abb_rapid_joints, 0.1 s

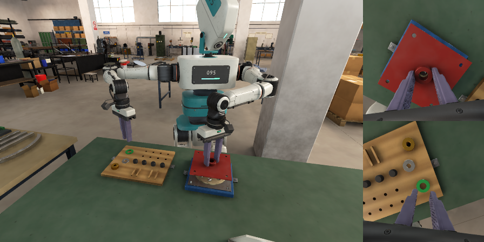R joints 97 102 -99 126 88 -89 72, 290 -446 88, 0 0 -100, -75 -66 0, 28. L joints 88 -5 -92 60 -90 88 -93, 501 -70 79, -1 0 -100, 37 -93 0, 40. Torso joints 368. Base. Camera 1061 -263 539, -90 10 -43, 11 99 1
T_ROB_R: MoveAbsJ [97.1,101.8,-99.0,125.5,87.5,-89.1,72.2], vmax, fine, tool0;
T_ROB_R: g_MoveTo 27.8;
T_ROB_L: MoveAbsJ [88.3,-5.0,-91.9,59.9,-90.3,87.6,-93.0], vmax, fine, tool0;
T_ROB_L: g_MoveTo 39.6;
Set_torso [368.0];
Set_base [0.0,0.0,0.0];

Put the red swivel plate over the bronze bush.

T_ROB_R: MoveAbsJ [97.1,101.9,-99.0,125.7,87.5,-89.0,72.2], vmax, fine, tool0;
T_ROB_L: MoveAbsJ [87.8,-5.0,-91.9,59.6,-90.3,87.4,-93.4], vmax, fine, tool0;
T_ROB_L: g_MoveTo 0.4;
